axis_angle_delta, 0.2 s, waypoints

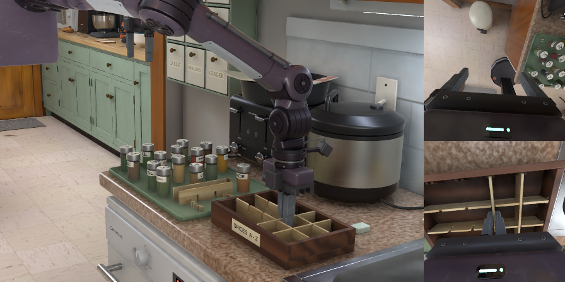R 427 -557 46, 0 0 -100, -5 -100 0, 3. L 510 240 291, 0 0 -100, 0 -100 0, 110. Base. Camera -370 -1468 527, 54 80 -25, 83 -55 1

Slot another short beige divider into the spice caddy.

right position: 0.0 0.0 -0.1; rotation: 0.60 0.80 -0.08 0.3; gripper: 0.0
left position: 0.0 0.0 0.0; rotation: -0.70 -0.70 0.13 0.1
base: 0.0 0.0 0.0
